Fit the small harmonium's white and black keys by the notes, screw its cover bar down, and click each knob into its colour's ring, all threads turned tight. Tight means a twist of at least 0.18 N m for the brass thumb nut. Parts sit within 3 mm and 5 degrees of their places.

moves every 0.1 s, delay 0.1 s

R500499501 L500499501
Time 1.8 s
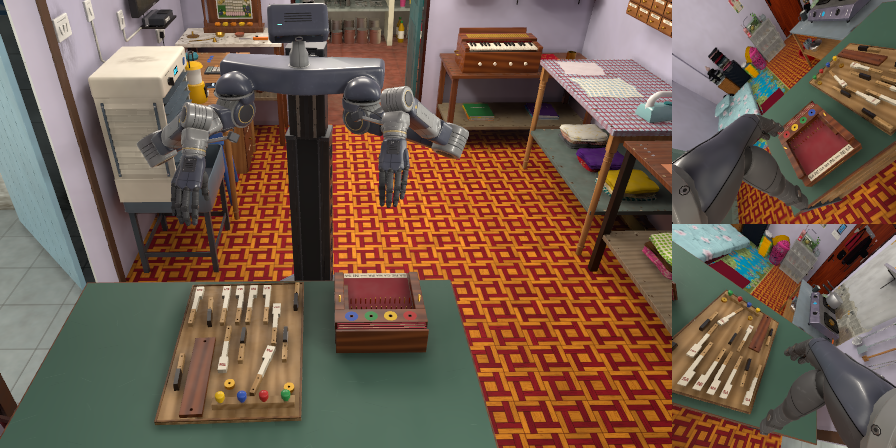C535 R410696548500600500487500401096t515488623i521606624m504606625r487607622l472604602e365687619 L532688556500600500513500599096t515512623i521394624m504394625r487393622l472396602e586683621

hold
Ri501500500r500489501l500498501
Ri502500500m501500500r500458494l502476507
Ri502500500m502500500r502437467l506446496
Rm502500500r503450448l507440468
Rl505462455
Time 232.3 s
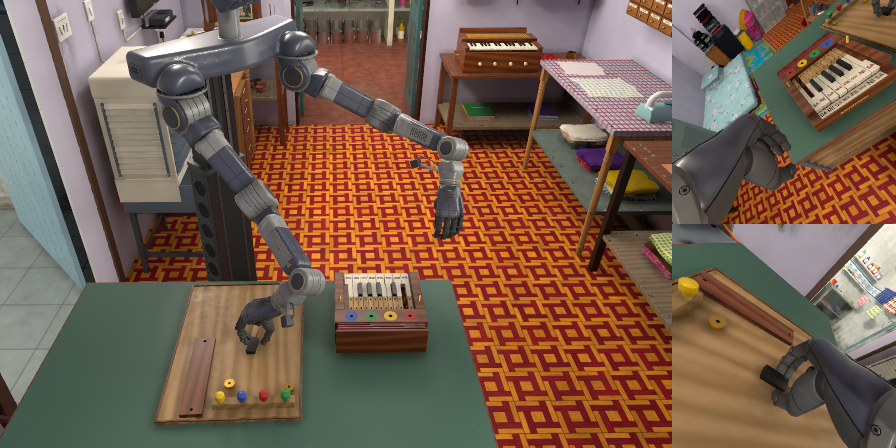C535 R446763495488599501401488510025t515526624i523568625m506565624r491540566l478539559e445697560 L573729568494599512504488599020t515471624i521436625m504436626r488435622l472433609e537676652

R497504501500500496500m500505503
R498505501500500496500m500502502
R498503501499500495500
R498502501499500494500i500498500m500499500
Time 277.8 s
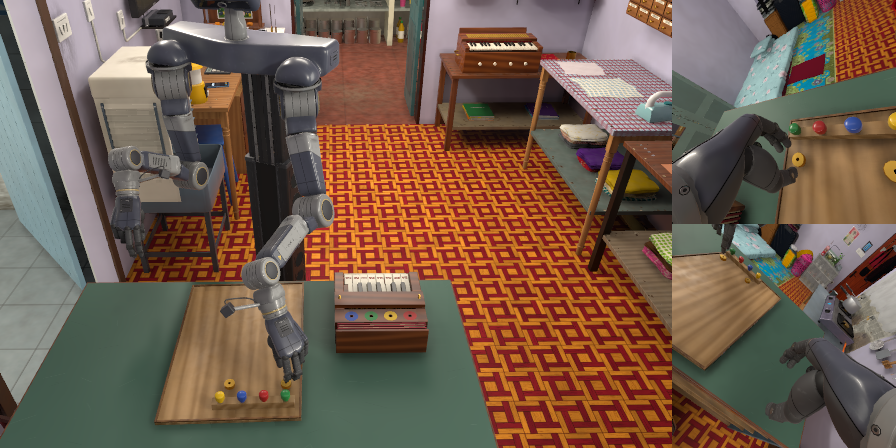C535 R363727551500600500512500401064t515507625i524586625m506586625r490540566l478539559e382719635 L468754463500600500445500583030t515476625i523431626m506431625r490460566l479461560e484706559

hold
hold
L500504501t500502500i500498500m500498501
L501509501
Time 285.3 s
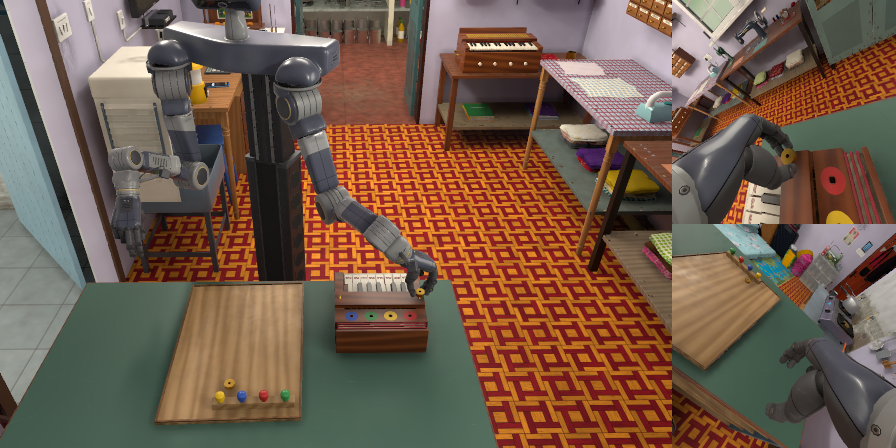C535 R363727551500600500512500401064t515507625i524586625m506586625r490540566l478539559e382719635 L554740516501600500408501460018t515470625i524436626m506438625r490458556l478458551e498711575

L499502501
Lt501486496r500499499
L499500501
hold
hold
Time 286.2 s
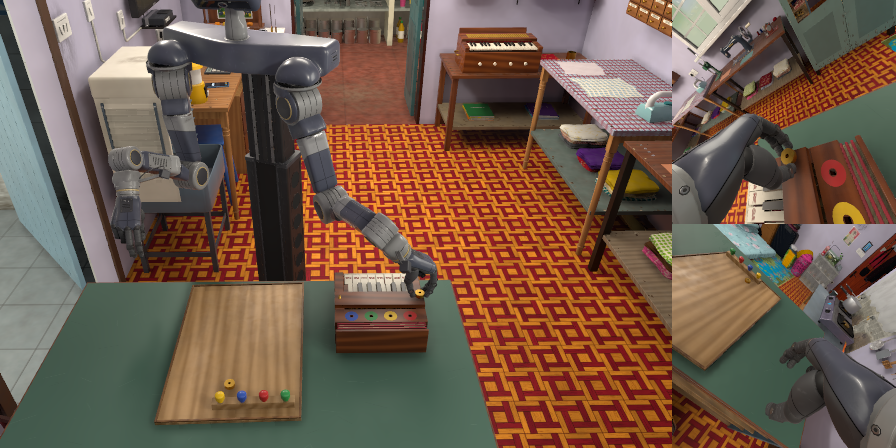C535 R363727551500600500512500401064t515507625i524586625m506586625r490540566l478539559e382719635 L554741516500600500402500481018t515470624i524436626m506438625r490457556l478458550e497713579

L499501500499550500500e488510531
L498501500499551500500
L498501500499551500500
L498501500499550500500
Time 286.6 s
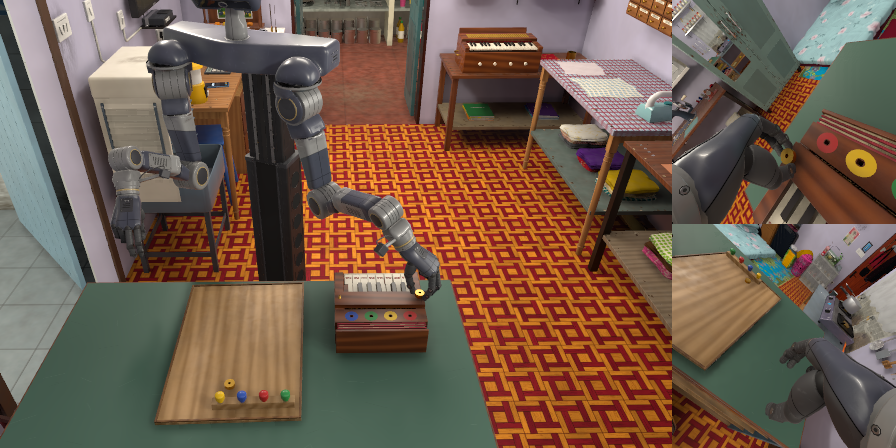C535 R363727552500600500512500401064t515507625i524586625m506586625r490540566l478539559e382719635 L554741516499600500414500552018t515470624i524436626m506438625r490457556l478458550e492717591

L497501500499550500500
L497501501500551500500
L497501501500551501500
L497501501499551501500
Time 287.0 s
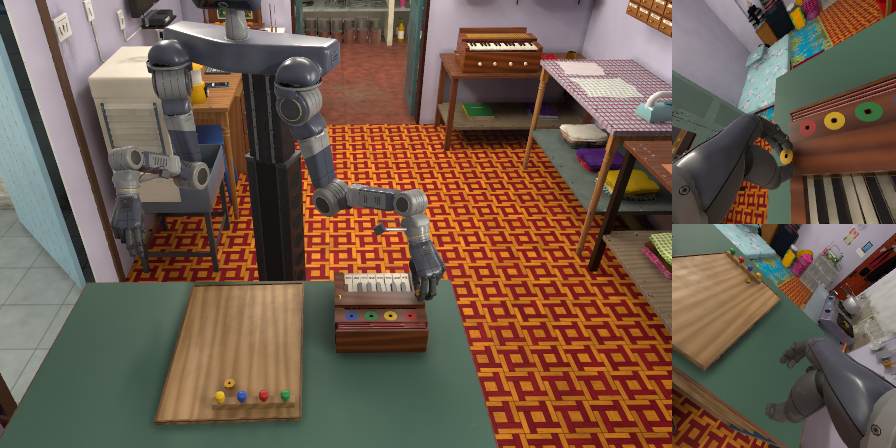C535 R363727551500600500512500401064t515507625i524586625m506586625r490540566l478539559e382719635 L554741516500600500472500596018t514470624i524436626m506438625r490457556l478458550e497716593

L497500501499551501500
L497500502500551501500
L498500502500551501500
L498500502500551501500
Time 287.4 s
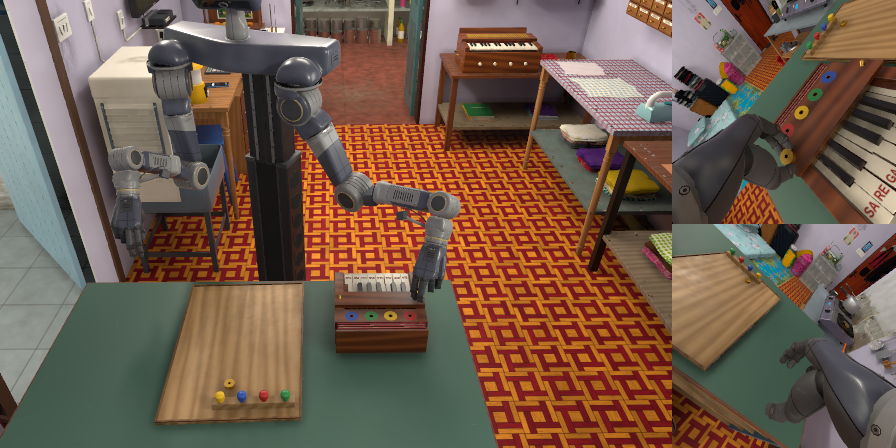C535 R363727551500600500512500401064t515507625i524586625m506586625r490540566l478539559e382719635 L554742515500600500546500589018t513470624i524436626m506438625r490457556l478458550e513708588

L497500502500551501500t504486496
L498500503500550501500
L498500503500549501500
L499500503500546501500
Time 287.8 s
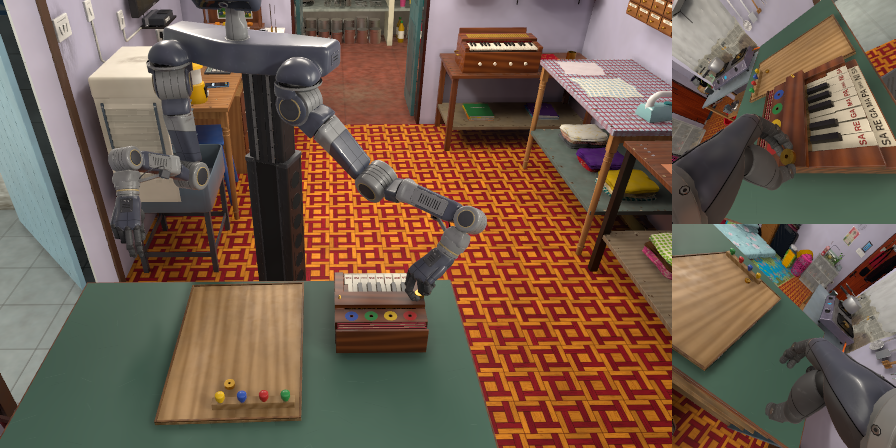C535 R363727551500600500512500401064t515507625i524586625m506586625r490540566l478539559e382719635 L554742515500600500594500533018t514470624i524437626m506438625r490457556l478458550e527692576

L499500504500530500500
L499499504501511500500
L499499504501502500500
hold
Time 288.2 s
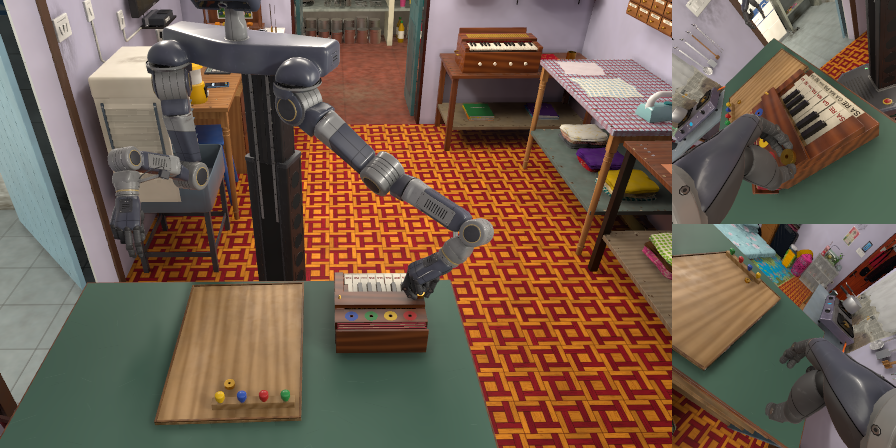C535 R363728551500600500512500401064t515507625i524586625m506586625r490540566l478539559e382719635 L554742515500600500600500498018t515470624i524437626m506439625r490457556l478458550e530679564

hold
L499498502500500500500
hold
hold
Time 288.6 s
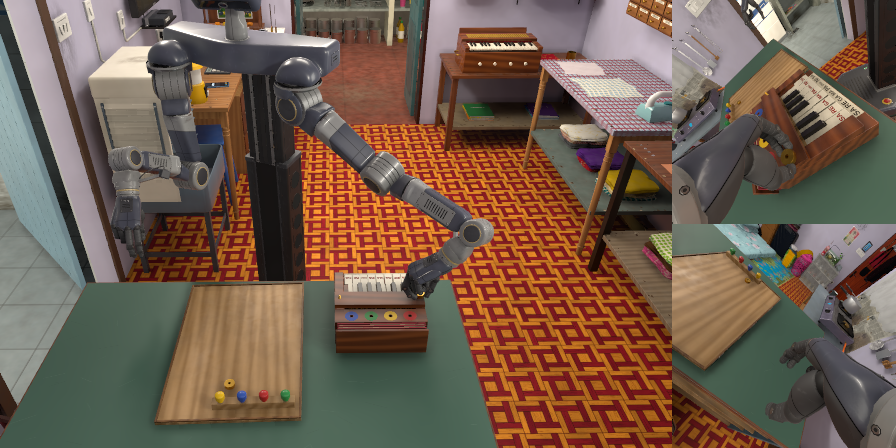C535 R363727551500600500512500401064t515507625i524586625m506586625r490540566l478539559e382719635 L554742515500600500600500497018t515470624i524436626m506439625r490457556l478458550e530679564

hold
L499499502500500500500
hold
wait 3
L499499503500498500500t501493498i499505499m500502499
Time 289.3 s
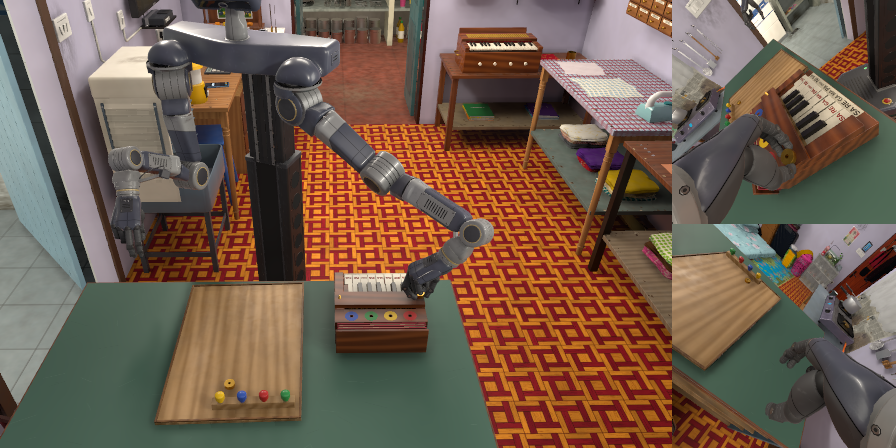C535 R363727551500600500512500401064t515507625i524586625m506586625r490540566l478539559e382719635 L554742515500600500600500497018t515470624i524436626m506439625r490457556l478458550e530679564

L499500504501496500500t500501500i500501500m500501500
L499500504501494500500t500501500i500498500m500498500
L500500504500489500500t501502500i500497500m500497500
L500499503500480500500t501503500i500496500m500496500
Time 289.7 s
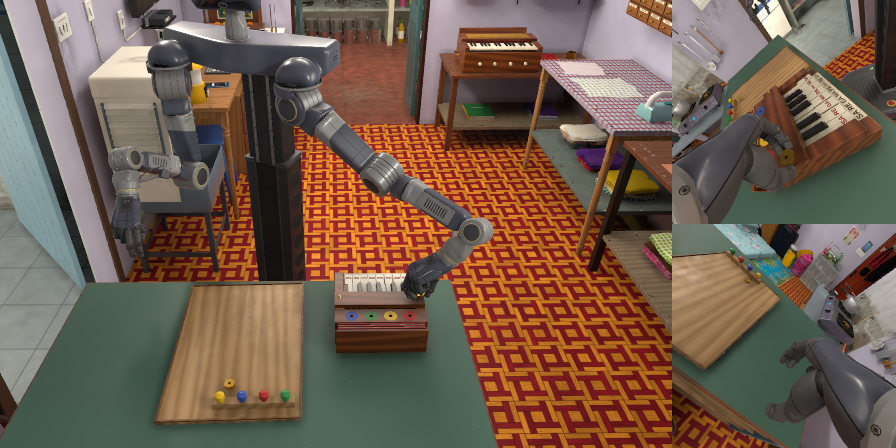C535 R363727551500600500512500401064t515507625i524586625m506586625r490540566l478539559e382719635 L554742515500600501600500505022t514473625i524435626m506437625r490457556l478458550e530681565

L500497502500471500500t501504500i500495500m500495500r500501502l500501501
L499497502500461500500t500502500i500497500m500496500r500502506l501502505
L498498502500454499500i500499499r500502506l500501504
L498499501500451499500r500502504l501502504
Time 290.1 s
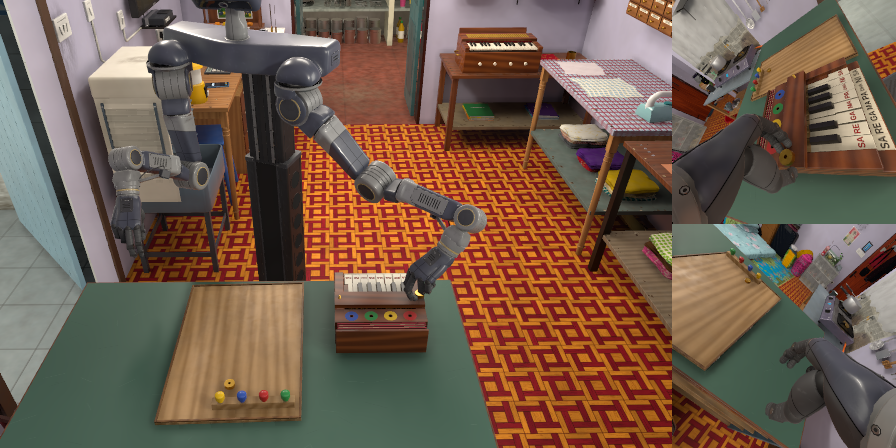C535 R363727551500600500512500401064t515507625i524586625m506586625r490540566l478539559e382719635 L554741516499600501585500552030t515476624i524430626m506431625r490459560l478460554e527693576

L499499501500450500500r500500504l501501504
L499499501500449500500l501501504
L499499501500450500500r500500502l500499503
L499499501500450500500r500500502l500500501
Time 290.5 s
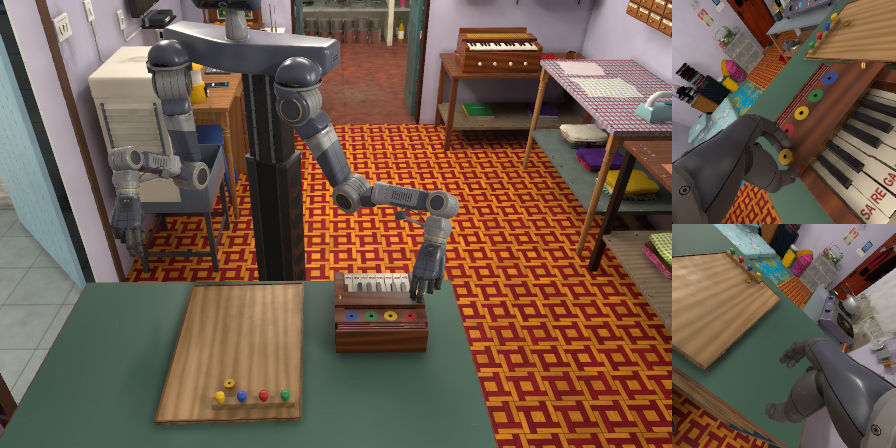C535 R363727551500600500512500401064t515507625i524586625m506586625r490540566l478539559e382719635 L554741516499600500526500597030t515476624i524431625m506431625r490460564l479461558e511709588

L499499500500450500500l500500501e465516511
L498499500500450500500
L498499500501450499500
L499499500501450499500
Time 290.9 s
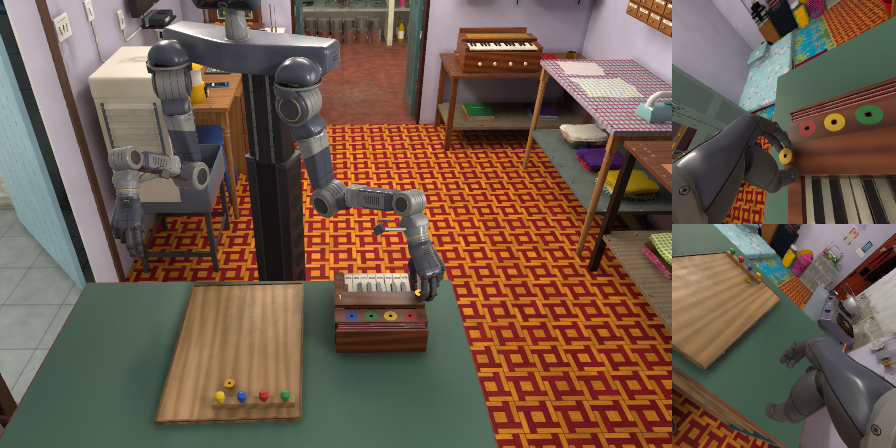C535 R363727551500600500512500401064t515507625i524586625m506586625r490540566l478539559e382719635 L554741516499600500452500588030t515476624i524431625m506431625r490460566l478461560e495716593

L500499499500450500500
L500500500500450500500
L500499500501449500500
L500499500501449500500e516490472
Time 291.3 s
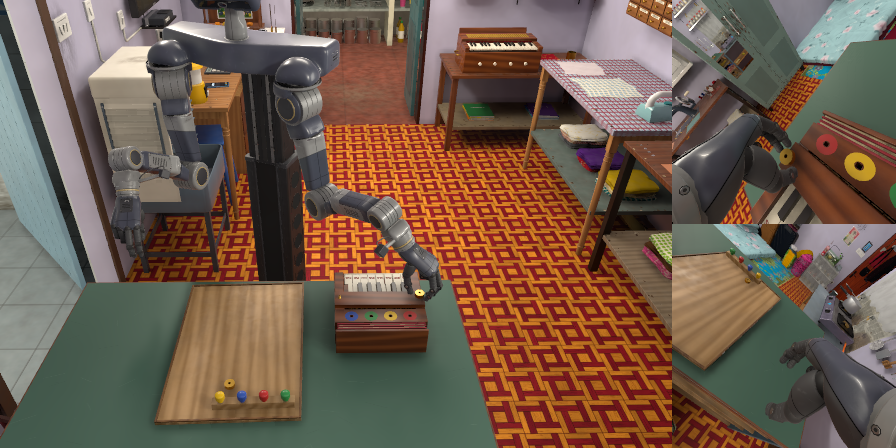C535 R363727551500600500512500401064t515507625i524586625m506586625r490540566l478539559e382719635 L554741516499600499405500531030t515476624i524431625m506431625r490460566l478461560e491717590

L500499500501449499500
L500499500501449500500
L499499500501450500500
L499498501501450500500
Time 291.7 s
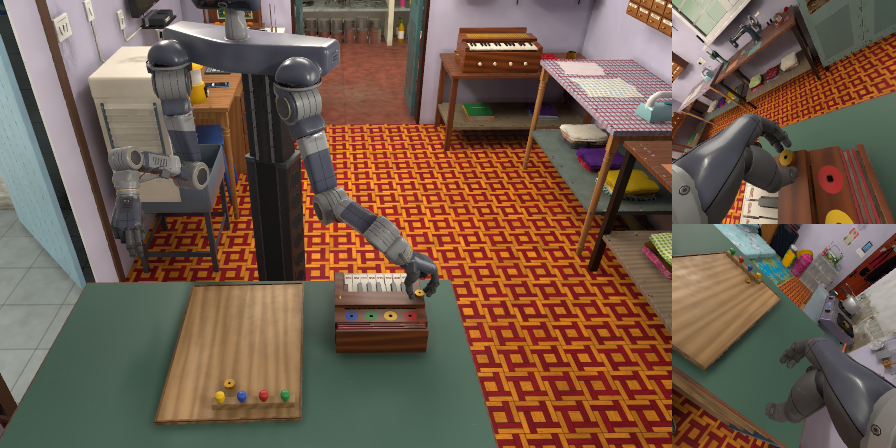C535 R363727551500600500512500401064t515507625i524586625m506586625r490540566l478539559e382719635 L554741515500600499410500456030t515476624i524431625m506431625r490460566l478461560e496712575

L500498501500450500500
L500499501500450500500
L499500501500450500500
L499500502500451500500
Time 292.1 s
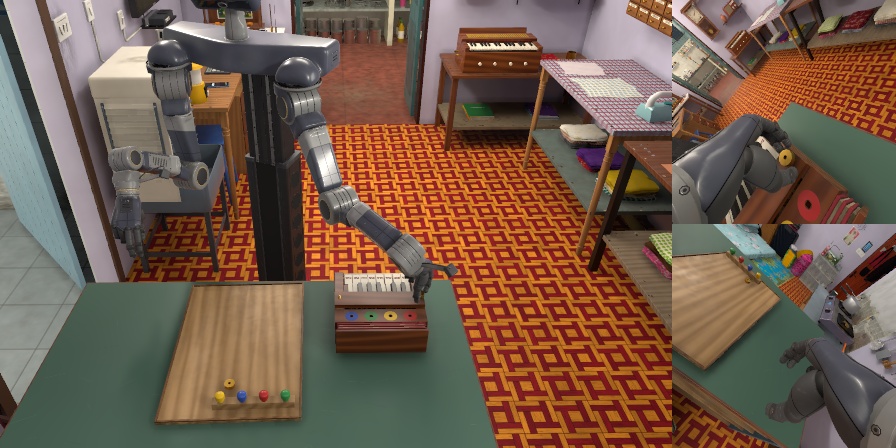C535 R363727551500600500512500401064t515507625i524586625m506586625r490540566l478539559e382719635 L554742515501600500465500406030t515476624i524431625m506431625r490460566l478461560e501699557

L500500502500454500500
L499500502501470500500
hold
hold
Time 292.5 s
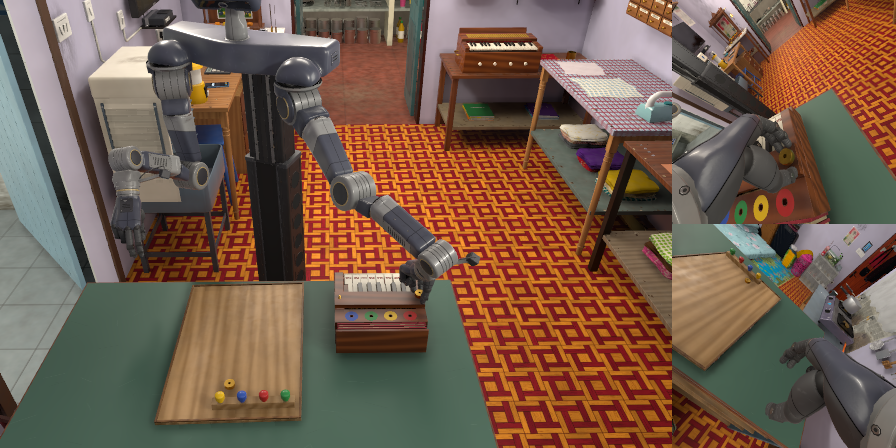C535 R363727551500600500512500401064t515507625i524586625m506586625r490540566l478539559e382719635 L554742515500600501519501402030t515476624i524431625m506431625r490460566l478461560e510682546

hold
hold
hold
L500499502499501500500t500494500i500504500m500505500
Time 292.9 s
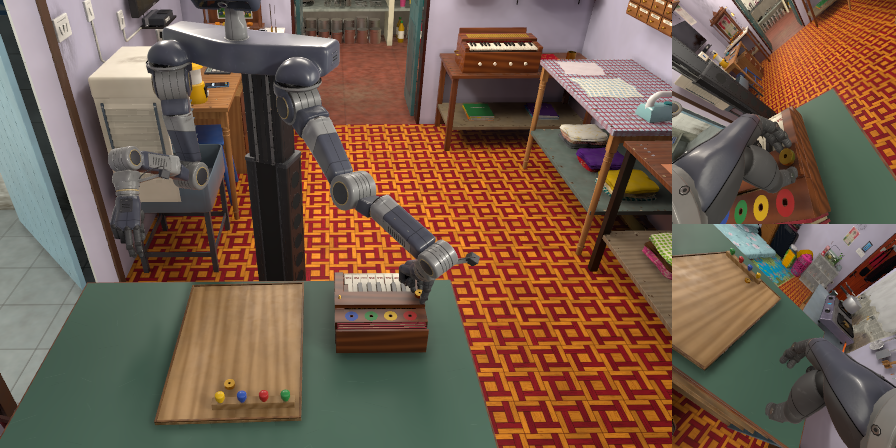C535 R363727551500600500512500401064t515507625i524586625m506586625r490540566l478539559e382719635 L554742515501600501519501402030t515476624i524431625m506431625r490460566l478461560e510681546

L500499502499503500500
L499499502500504500500t500495500i500504500m500505500
L499499502500504500500t500500499i500504500m500505500
L499499502500505500500i500504500m501500500
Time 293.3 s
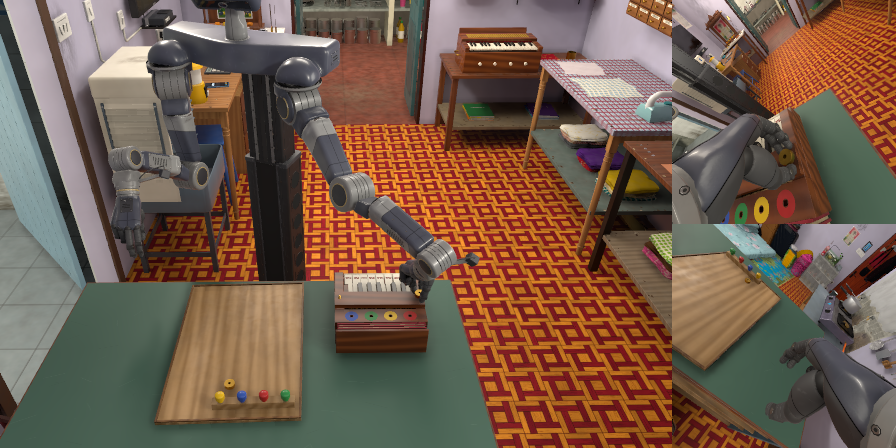C535 R363727551500600500512500401064t515507625i524586625m506586625r490540566l478539559e382719635 L554742515500600500515500401021t515471625i524435625m506435626r490460566l478461560e509683547

L499499501500507500500i499505500
L499499501500513500500t500494499i499500500m500502499
L499499501500522500500t501490498i499502499m500506498r500500497l501499498
L499499501499534500500e486532521
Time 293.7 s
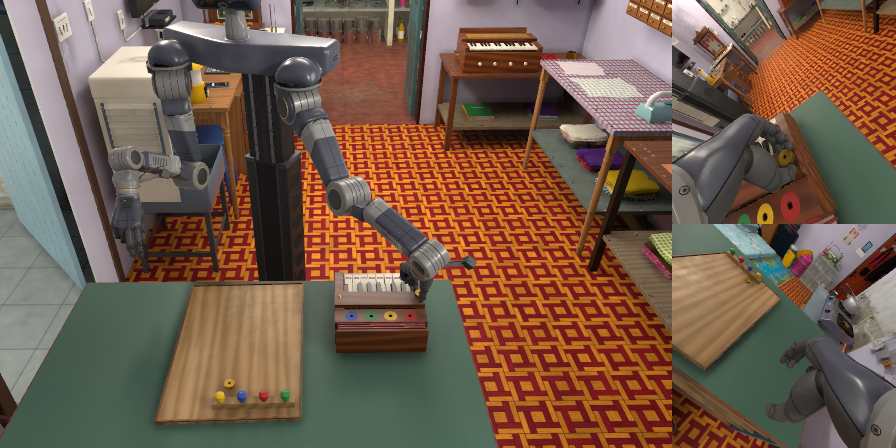C535 R363727551500600500512500401064t515507625i524586625m506586625r490540566l478539559e382719635 L554742515500600500498500400021t515472624i524436626m506436625r490460566l478461560e507687548

L500499502499545500500i499504498r500500497l501500497
L499499502500550500500t499492498r500500497l501500498
L500499501500551500500t499491498l500500498
L500499501499551500500t499489498i500504499m499506498r500500497l500500498
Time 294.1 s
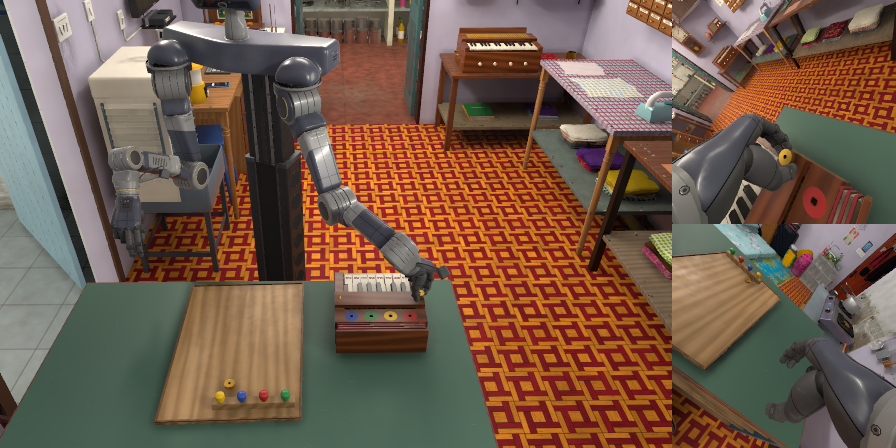C535 R363727551500600500512500401064t515507625i524586625m506586625r490540566l478539559e382719635 L554742515500600500436500423020t516471624i523436625m507436625r490460562l479461556e501702561

L499499502499551500500t499488497i500505499l500500498
L499500502500551500500t499487497r500499497l500499498
L499500501500551500500l500499498
L499500502499551500500t498488497r500499498l500499498
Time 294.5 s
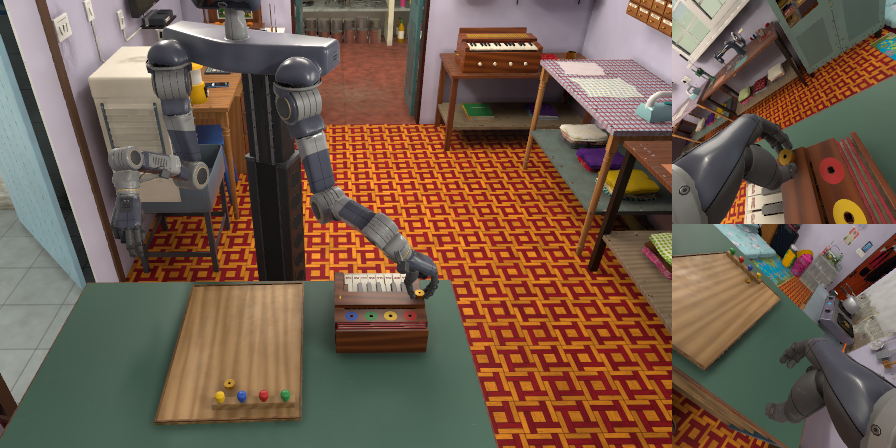C535 R363727551500600500512500401064t515507625i524586625m506586625r490540566l478539559e382719635 L554742515500600500400500490019t516470624i524436625m506436625r490459559l479460554e495713579

L499500502499551500500e490509529
L499500502500551500500m500507497r500499498l500499498
L499500502500551501500
L500500502499551501500
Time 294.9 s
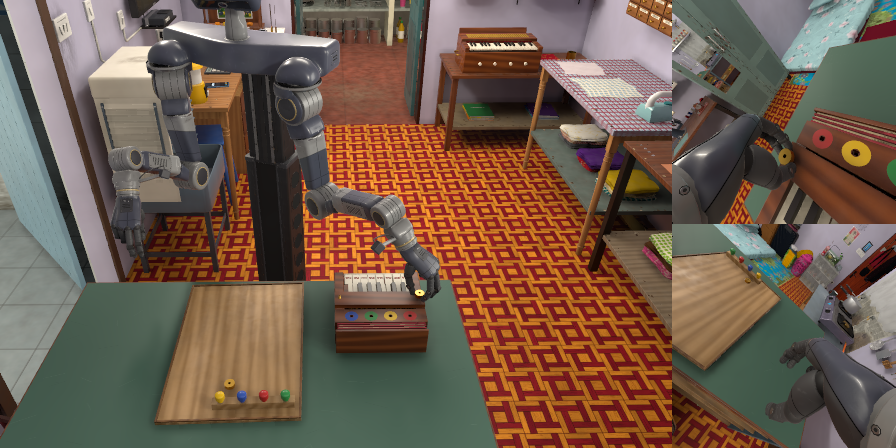C535 R363727551500600500512500401064t515507625i524586625m506586625r490540566l478539559e382719635 L554742516500600500422500562019t515469624i524436625m506436625r490458557l478459551e491717591

L500500502499551501500t499490497r499499499
L500499502499551501500
L500499502499551501500
L500499502499551500500e541481493
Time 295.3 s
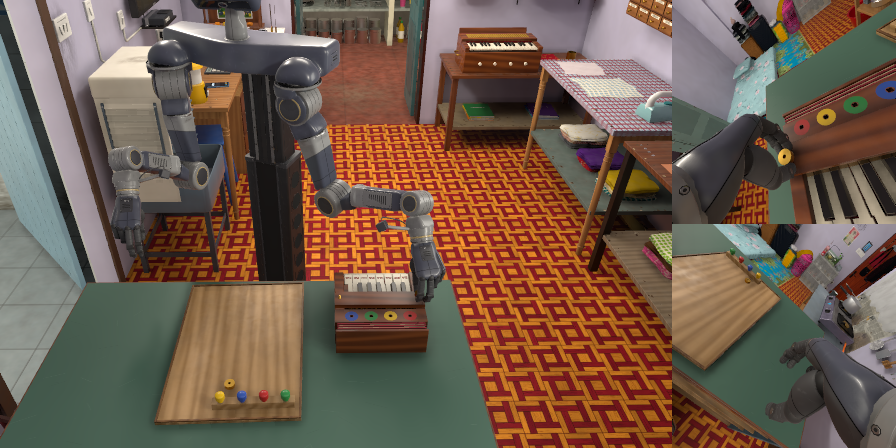C535 R363727551500600500512500401064t515507625i524586625m506586625r490540566l478539559e382719635 L554742516499600500487500599019t515470624i524436625m506436625r490458556l478458551e498715591

L500499502499551500500
L500499502499551500500
L500499501499552500500
L500499501500552500500
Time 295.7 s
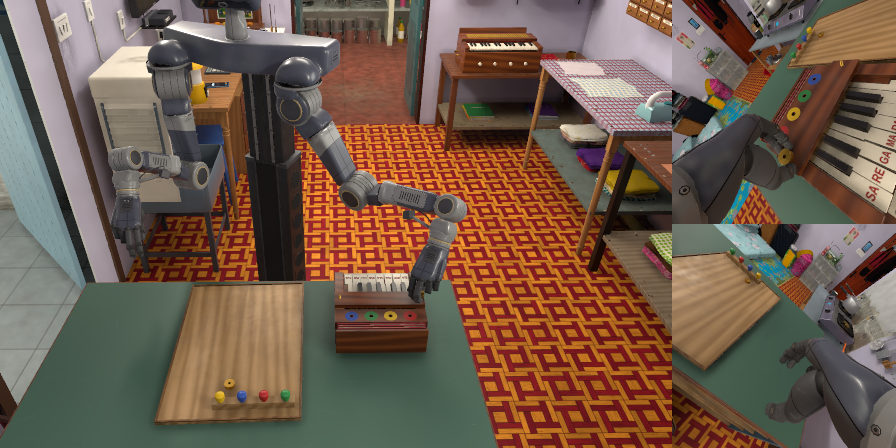C535 R363727551500600500512500401064t515507625i524586625m506586625r490540566l478539559e382719635 L554742516500600500560500580019t515470624i524437625m506436625r489458556l478458551e516705586

L500499501500551500500
L500499501499549500500
L500498501499546501500
L499498502500530500500
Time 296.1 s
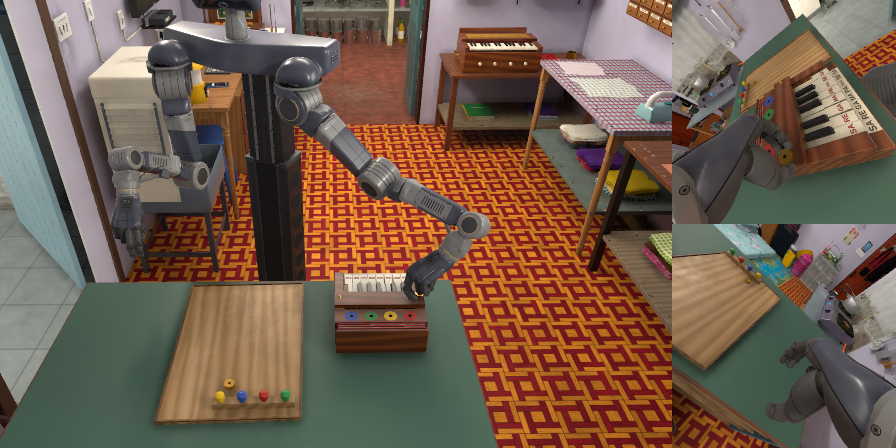C535 R363727551500600500512500401064t515507625i524586625m506586625r490540566l478539559e382719635 L554742516500600501599500516019t515470624i524437625m506436625r489458556l478458551e529687572

L499498502500511500500
hold
hold
L499498502500498500500t499491498i499504499m500506498
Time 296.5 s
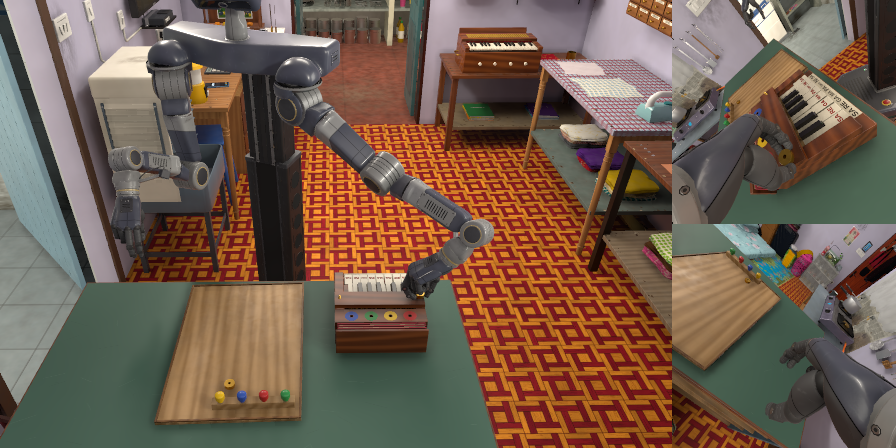C535 R363727551500600500512500401064t515507625i524586625m506586625r490540566l478539559e382719635 L554742516499600501600501498019t515470624i524437625m506436625r489458556l478458551e530679564

L499499502500497500500t500497499i500502499m500502499
L499499502500494500500t500501500i500499500m500499500
L499498502500489500500t500502500i500498500m500498500
L499498502500481499500t500503500i500496500m500497500
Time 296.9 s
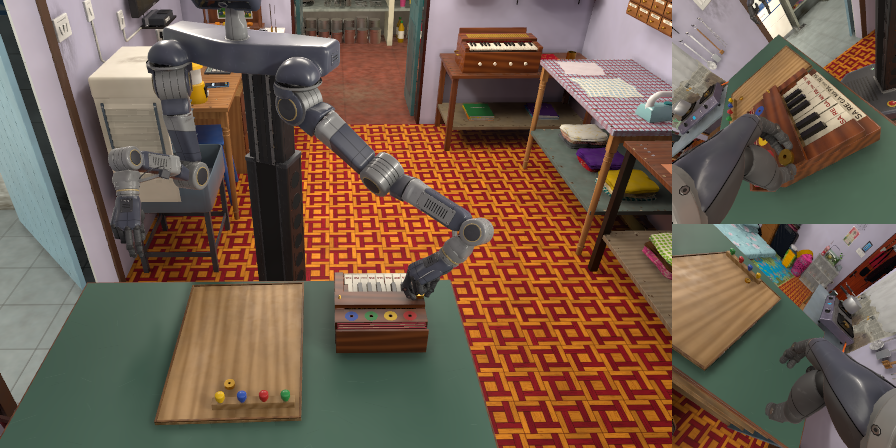C535 R363727551500600500512500401064t515507625i524586625m506586625r490540566l478539559e382719635 L554742516499600501600501506022t515472624i524436625m506435626r489458556l478458551e530681565

L499497502500471499500m500497500
L499498502500461500500t500502500r500501501l500501501e487536533
L499499501500454500500i500499500r501503503
L498499501500451500500r500501506l501502505
